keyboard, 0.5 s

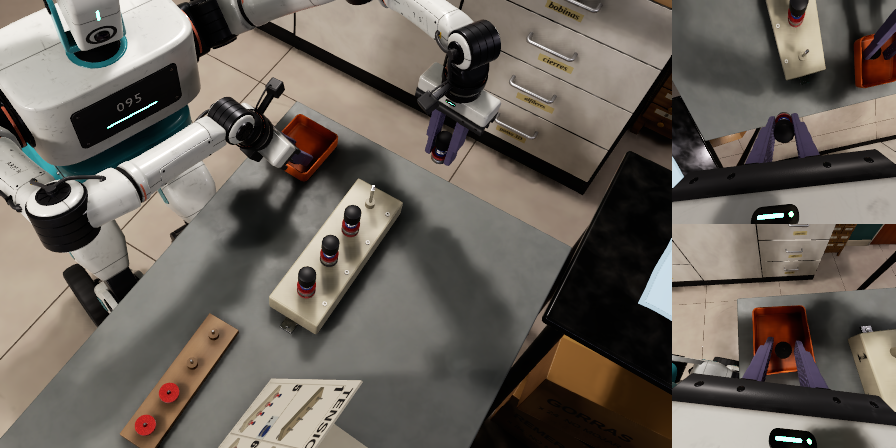R -6 1113 823, 42 82 39, 68 0 -73, 39. L 250 991 746, 0 100 0, -78 0 62, 29. Base. Camera 1135, 5 86 51, 100 -6 0

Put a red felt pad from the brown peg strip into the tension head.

R> a6 r75 s16 e2 l1 z7 L> x29
